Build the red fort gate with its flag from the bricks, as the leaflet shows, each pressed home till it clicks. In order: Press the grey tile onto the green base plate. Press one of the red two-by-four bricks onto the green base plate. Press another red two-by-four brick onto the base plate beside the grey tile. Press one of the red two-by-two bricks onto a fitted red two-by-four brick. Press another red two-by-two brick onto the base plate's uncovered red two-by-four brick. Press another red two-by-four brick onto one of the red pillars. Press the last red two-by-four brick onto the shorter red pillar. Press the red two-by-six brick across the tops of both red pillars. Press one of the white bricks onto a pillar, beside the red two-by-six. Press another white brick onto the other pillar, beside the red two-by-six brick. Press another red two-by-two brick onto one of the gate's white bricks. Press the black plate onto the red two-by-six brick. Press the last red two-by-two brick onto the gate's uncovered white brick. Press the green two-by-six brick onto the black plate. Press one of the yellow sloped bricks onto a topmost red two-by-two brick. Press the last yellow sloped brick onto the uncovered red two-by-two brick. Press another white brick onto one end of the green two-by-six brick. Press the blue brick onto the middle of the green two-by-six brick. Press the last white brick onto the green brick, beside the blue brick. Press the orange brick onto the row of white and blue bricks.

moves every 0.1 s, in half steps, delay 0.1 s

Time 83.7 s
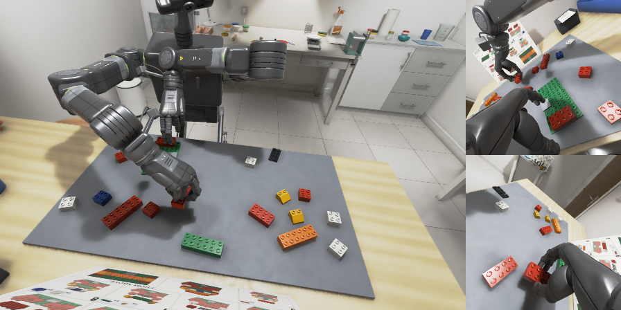C543 R472613336500600500598500479027t515525624i523567625m507567625r490543556l478541551e393573392 L452612401500600500498500600081t515500625i524406626m506403625r490460566l478461560e524549400

R488494516500518500500 L584496462500506500500t499490500i500511500m500512500
R480492527500528500500 L597496455500506500500t500488500i500511500m500512500e629526543
R473492535500538500500m499496499 L604496452500506500500t500490500i500510500m500511500e629530557
R470492538500544498500 L604494452500504500500t500495499i500501499m500503499r500500499e624534564
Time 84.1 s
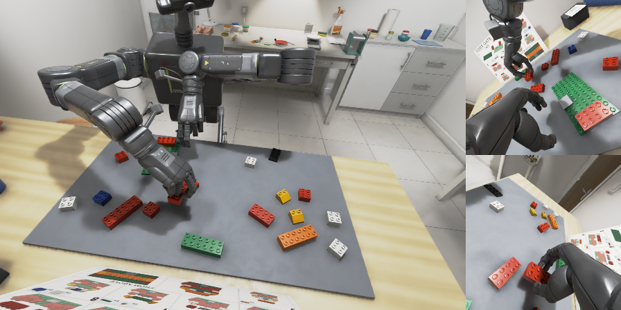C543 R469612340500600500594500465027t515525624i523567625m507567625r490543556l478541551e387571394 L470612392500600500502500600053t515487625i524419626m506419625r490460566l478461560e545554404

R468492540500546498500 L604494452500506500500t501481497i499509499m500510498r500500497l501499498e613540571
R468492540502546500500 L602496452498506500500t500499500i500502500m500502500r500499500l501500500e600538575
R466496540502546500500 L604498450498506500500t501491498i500508499m500507499r500499499l500500499
R466492538500546500500 L602496452498506500500t499508501i501498500m500497501r500500501l500500501
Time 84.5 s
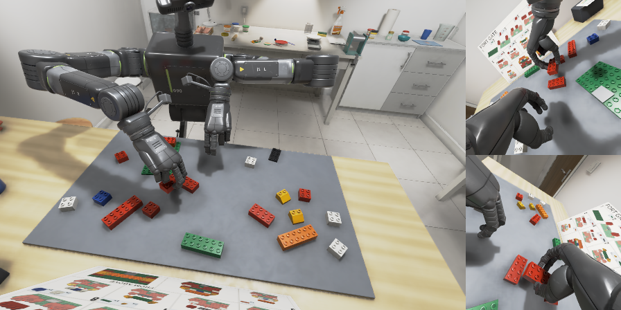C543 R463611347500600500578500438027t515525624i523567626m506567625r490543556l478541551e375563398 L491611382500600500506500600036t515477624i523426625m506426625r490460565l479461559e569561418

R466494540500548500500e474456525 L604498452
R468496540502548500500e485458522 L602498452500506498500
R468500540502548500500e487468518 L602498452500506498500
R466504540500548500500e492474515 L602500450500506500500
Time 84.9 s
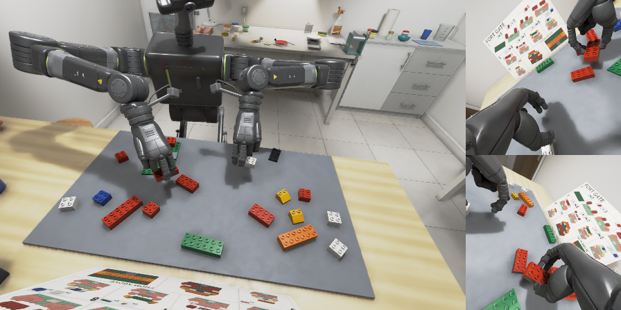C543 R457610355500600500554500416027t515525624i523567626m506567625r490543556l478541551e369554403 L511611371500600500510500599043t515482624i524424625m506424625r490460566l479461560e582569433

R466508538500546500500e494476513 L602502452500506500500
R466506538500546500500e500474512 L604500450498506500500
R468514538502544500500 L602506454498506498500
R471518536502542500500 L600508452498506498500
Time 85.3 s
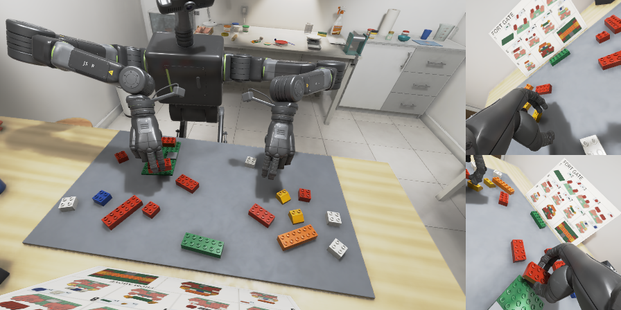C543 R450612363500600499524499403027t515525624i523567626m506567625r490543556l478541551e368549406 L532612361499600500514500599044t515482624i524424625m506424625r490460566l479461560e588573443

R476518527500534500500 L596508453
R483518520500524500500 L589508458498504500500
R490518513500512500500 L571510468498504500500
R495516507 L550512477
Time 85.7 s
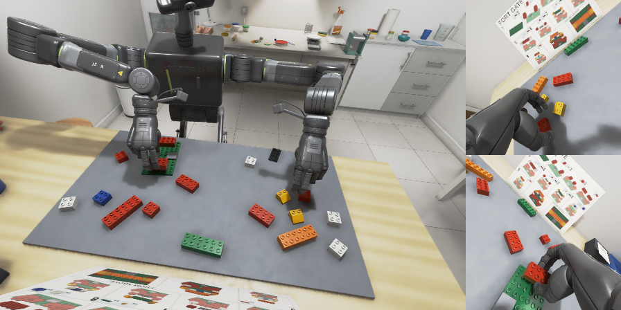C543 R446616368500600499503499400027t515525624i523567626m506567625r490543556l478541551e369548407 L552614351500600500518500598044t515482624i524424625m506424625r490460566l479461560e589576446

R497510504 L526510488500502498500
hold
hold
hold
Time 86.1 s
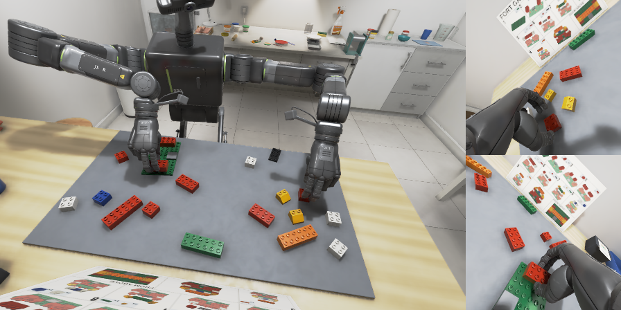C543 R446618368500600500503500400027t515525624i523567626m506567625r490543556l478541551e369549406 L557616348500600500519500598044t515482624i524424625m506424625r490460566l479461560e589577445

hold
L498498502
hold
R498498502 L496498501
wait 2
